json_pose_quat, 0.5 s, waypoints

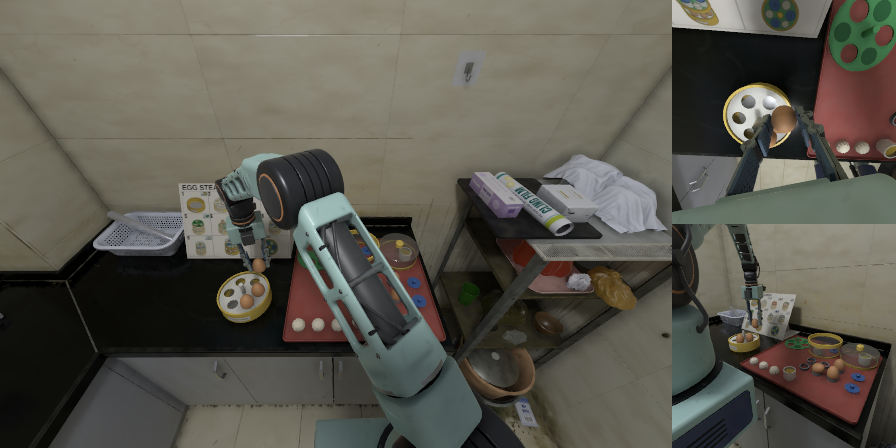R 525 372 151, -1 -1 -100, 30 -95 1, 41. Base. Camera 4 134 763, 75 -2 -66, -2 -100 0
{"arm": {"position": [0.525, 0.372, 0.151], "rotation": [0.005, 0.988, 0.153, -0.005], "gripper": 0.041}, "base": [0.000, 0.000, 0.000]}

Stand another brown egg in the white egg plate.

{"arm": {"position": [0.524, 0.405, 0.144], "rotation": [-0.001, 0.992, 0.123, -0.001], "gripper": 0.037}}
